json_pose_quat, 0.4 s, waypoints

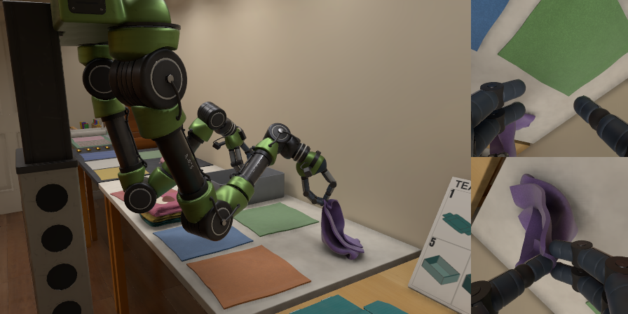R 620 -148 156, 27 -21 -94, -70 63 -34, 0, tips 0 -6 140, 12 8 144, -12 7 144. L 516 127 212, 34 -18 -92, 78 60 17, 44, tips 0 31 145, 12 -30 147, -12 -29 147. Base. Camera -153 -1022 538, 47 86 -21, 88 -48 -3
{"right": {"position": [0.620, -0.148, 0.156], "rotation": [0.079, -0.402, 0.899, -0.154], "gripper": 0.000, "thumb": [0.000, -0.006, 0.140], "index": [0.012, 0.008, 0.144], "middle": [-0.012, 0.007, 0.144]}, "left": {"position": [0.516, 0.127, 0.212], "rotation": [0.196, 0.447, 0.873, -0.001], "gripper": 0.044, "thumb": [0.000, 0.031, 0.145], "index": [0.012, -0.030, 0.147], "middle": [-0.012, -0.029, 0.147]}, "base": [0.000, 0.000, 0.000]}

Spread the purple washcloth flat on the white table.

{"right": {"position": [0.608, -0.137, 0.140], "rotation": [0.074, -0.403, 0.899, -0.153], "thumb": [0.000, 0.014, 0.129], "index": [0.012, -0.009, 0.135], "middle": [-0.012, -0.012, 0.134]}, "left": {"position": [0.516, 0.127, 0.213]}}
